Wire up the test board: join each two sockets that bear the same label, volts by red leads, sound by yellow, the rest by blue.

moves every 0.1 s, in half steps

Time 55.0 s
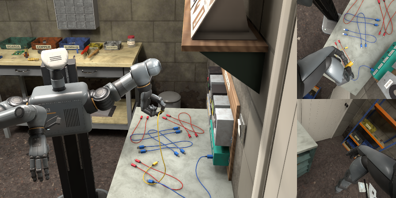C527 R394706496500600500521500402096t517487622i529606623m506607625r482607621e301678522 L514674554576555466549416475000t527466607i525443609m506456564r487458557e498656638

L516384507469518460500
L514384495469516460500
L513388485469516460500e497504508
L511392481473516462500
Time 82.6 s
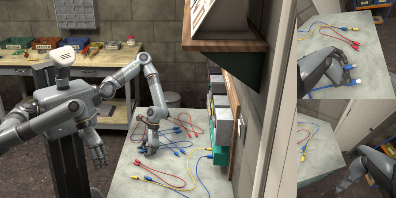C527 R444706512500600500559500419096t517487622i529606623m506607625r482607621e348678498 L491755586457590506462476589008t518471608i525437608m506457575r487459567e490659677

hold
hold
hold
Lt499500500
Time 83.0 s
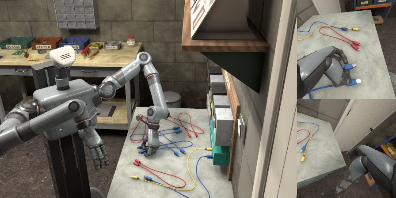C527 R444706512500600500559500419096t517487622i529606623m506607625r482607621e348678498 L491755586457590506462476589008t517471608i526436609m506457575r487459567e490659677

hold
L498500500t500496500i500503501
Lt500495500i499505500
Lt500496500
Li500505500
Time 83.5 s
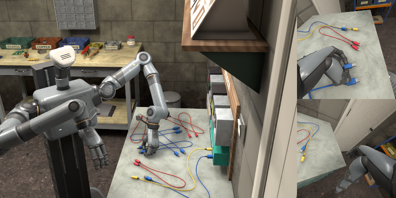C527 R444706512500600500559500419096t517487622i529606623m506607625r482607621e348678498 L491754586457590506462476589003t517468608i525440609m506457575r487459567e489659677

Lt500502499i500501499
Lt501494496i499508495m500500498r500500498
Lt502486492i499514491m500500497r500500497
Lt502487494i499511493m500500497
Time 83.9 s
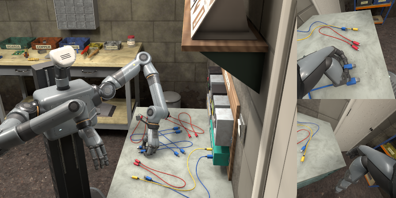C527 R444706512500600500559500419096t517487622i529606623m506607625r482607621e348678498 L491755586457590506462476589001t518467606i525442608m506456573r487459565e490659677

Lt501491497i499508496m500500497r500500497
Lt501493498m500500497r500500497
Lm500500497r500500497
Lm500500497r500500497
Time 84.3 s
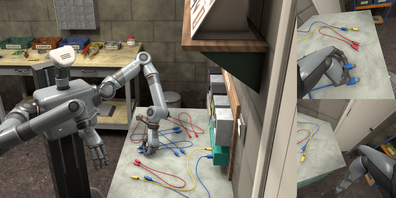C527 R444706512500600500559500419096t517487622i529606623m506607625r482607621e348678498 L491755586457590506462476589001t517467606i525442608m506456570r487459561e489659677

hold
Lm500500497r500499497
hold
Lm500500497r500499498
